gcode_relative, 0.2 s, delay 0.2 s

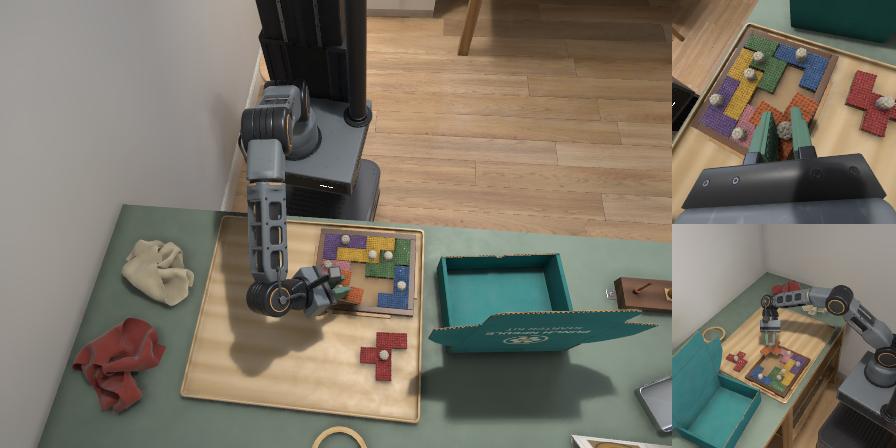R 524 251 101, -46 60 -65, 77 63 4, 19. Base. Camera 806 371 1066, -41 -15 -90, -23 97 -6

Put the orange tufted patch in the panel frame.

G91 G1 X-0.4 Y-0.2 Z-12.8 A-0.2 B0.1 C1.7 S0.4
